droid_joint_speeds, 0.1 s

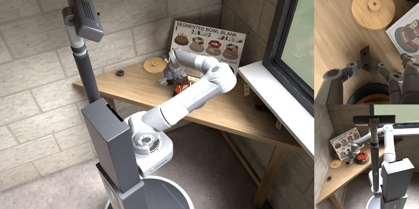R joints 25 62 75 118 -86 50 78, 477 348 31, 6 37 -93, 99 -10 3, 20, tips 0 -25 175, 30 101 174, 0 19 177, -30 102 173. Torso joints 741. Base. Camera -348 -732 1355, 37 55 -75, 79 -61 -6

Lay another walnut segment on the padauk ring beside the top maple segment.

[0.37, -0.23, 0.43, 0.06, 0.28, 0.29, -0.27, 0.96, 0.000, -0.060, 0.030, 0.000, -0.020, 0.010, 0.000, 0.080, 0.050, 0.000, -0.014, 0.015, -0.010, 0.000, 0.000, 0.00]
